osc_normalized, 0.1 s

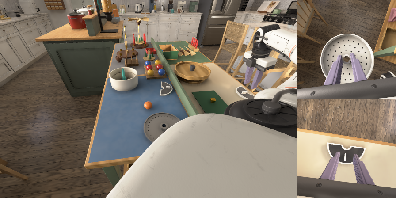R 1 -855 77, -20 -19 -96, -69 72 0, 40. L 478 167 194, 39 -12 -91, -31 -95 0, 24. Base. Head -54 40. Camera 120 -69 445, 45 -62 -64, -81 -59 0

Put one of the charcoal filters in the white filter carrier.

[-0.001, 0.000, -0.019, 0.000, 0.000, 0.000, 0.51, 0.000, 0.000, 0.000, 0.000, 0.000, 0.000, 1.00, 0.000, 0.000, 0.000, 0.000, 0.000]
